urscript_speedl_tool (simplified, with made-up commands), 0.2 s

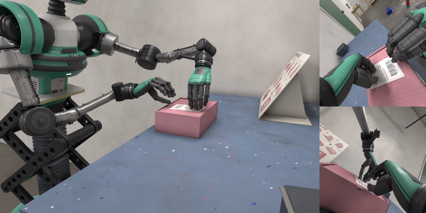R 41 202 915, 78 48 -40, 42 -88 -22, 18, tips 14 29 124, 21 62 125, 4 62 125, -12 62 122, -28 64 110. L 126 219 873, 1 100 -1, 35 0 94, 15, tips 15 -32 124, 21 -62 126, 4 -62 125, -13 -63 121, -27 -64 109. Base. Camera 1089, 0 25 97, 100 -1 0

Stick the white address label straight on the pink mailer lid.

right: speedl(in_tool([-0.006, -0.037, -0.095, 0.05, 0.00, 0.00]), a=5)
right: rq_move(211)
right: set_thumb([0.000, 0.000, 0.000])
right: set_index([0.000, 0.000, 0.000])
right: set_middle([0.000, 0.000, 0.000])
right: set_ring([0.000, 0.000, 0.000])
right: set_little([0.000, 0.000, 0.000])
left: speedl(in_tool([0.000, 0.000, 0.000, 0.00, 0.00, 0.00]), a=5)
left: rq_move(213)
left: set_thumb([0.000, 0.000, 0.000])
left: set_index([0.000, 0.000, 0.000])
left: set_middle([0.000, 0.000, 0.000])
left: set_ring([0.000, 0.000, 0.000])
left: set_little([0.000, 0.000, 0.000])
set_base([0.000, 0.000, 0.00])
